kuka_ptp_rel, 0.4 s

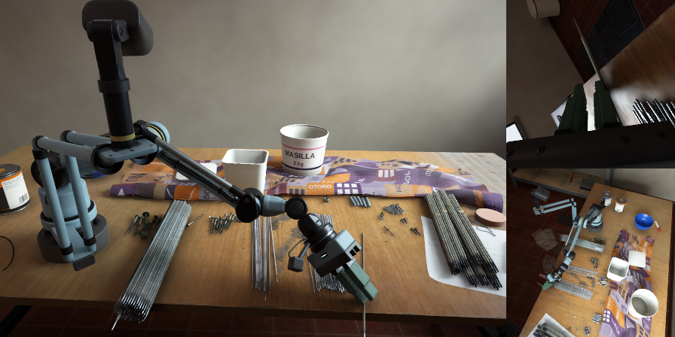R joints 52 71 122 -32 46 -48, 367 -596 26, 13 -78 -62, -10 61 -79, 14. Camera -148 -848 532, 60 69 -41, 75 -66 -1

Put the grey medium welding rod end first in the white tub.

PTP_REL {A1 5.49, A2 -4.39, A3 3.25, A4 15.73, A5 -5.47, A6 -21.80}
